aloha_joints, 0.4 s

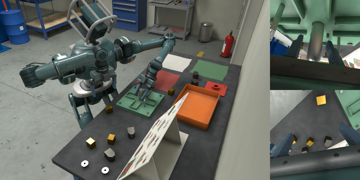R joints 120 36 -88 116 -59 97 -98, 336 -106 208, 0 0 -100, 0 100 0, 110. L joints 111 71 -116 135 -69 45 -34, 327 130 61, 5 -64 -77, 100 7 0, 56. Torso joints 312. Base. Camera 1116 -477 819, -66 48 -58, 59 81 -1
[1.932, 1.241, -2.032, 2.359, -1.208, 0.788, -0.585, 0.50, 2.094, 0.637, -1.529, 2.018, -1.035, 1.695, -1.716, 1.00, 0.312, 0.000, 0.000, 0.000]

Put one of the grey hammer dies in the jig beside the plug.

[2.010, 1.304, -1.954, 2.360, -1.097, 0.924, -0.600, 0.50, 2.075, 0.617, -1.550, 1.966, -1.068, 1.692, -1.707, 0.61, 0.312, 0.000, 0.000, 0.000]
